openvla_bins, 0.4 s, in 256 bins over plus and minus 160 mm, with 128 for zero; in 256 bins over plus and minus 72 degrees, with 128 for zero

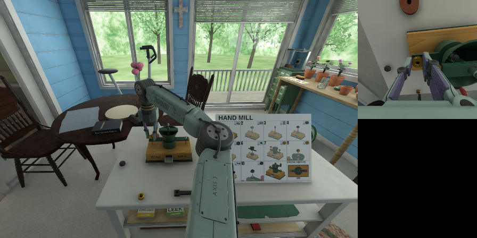R -140 81 713, 0 87 50, 100 3 -6, 24. Base. Camera 552, 0 -87 -50

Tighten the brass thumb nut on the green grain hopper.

128 129 129 128 205 172 0 128 128 128
